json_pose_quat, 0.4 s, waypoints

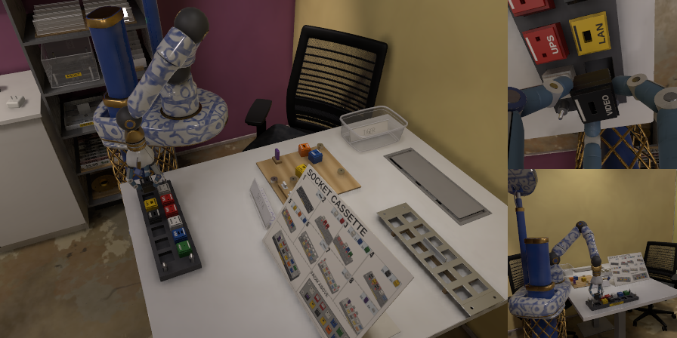R 38 -333 98, 2 0 -100, -99 17 -2, 42, tips 0 -30 146, 26 14 146, -24 14 146. Base. Camera 578 -1227 962, -15 75 -64, 98 18 -2
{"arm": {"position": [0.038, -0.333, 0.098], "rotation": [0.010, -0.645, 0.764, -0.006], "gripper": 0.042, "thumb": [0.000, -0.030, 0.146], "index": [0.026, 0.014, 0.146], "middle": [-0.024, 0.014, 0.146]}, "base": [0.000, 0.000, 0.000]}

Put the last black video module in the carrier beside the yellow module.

{"arm": {"position": [0.033, -0.335, 0.069], "rotation": [0.004, -0.623, 0.782, -0.006], "gripper": 0.028, "thumb": [0.000, -0.017, 0.142], "index": [0.012, 0.004, 0.140], "middle": [-0.011, 0.005, 0.140]}}
